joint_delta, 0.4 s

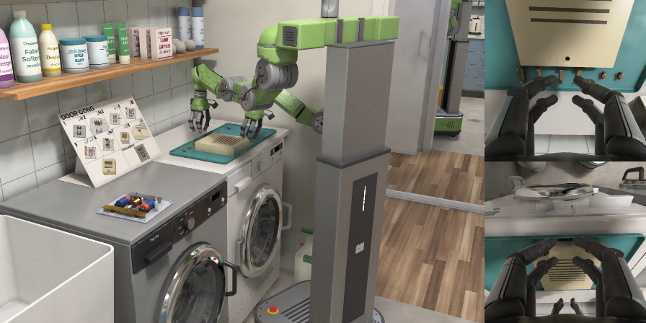R joints -27 -20 68 76 124 141 38, 461 -7 929, 22 10 -97, -40 92 1, 24, tips 18 -20 147, 18 20 146, -18 19 147, -18 -20 146. L joints -10 51 27 21 37 -117 -17, 698 95 931, 6 3 -100, -39 92 0, 24, tips 18 20 147, 18 -20 146, -18 -20 146, -18 20 146. Torso joints 693. Base. Camera -1154 1381 1573, 72 -60 -34, -64 -77 0

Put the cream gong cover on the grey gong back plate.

R496499470518517471523501t500500500i500500500m500500500r500500500 L501493496504494511494499t500500500i500500500m500500500r500500500 T501 B500500500
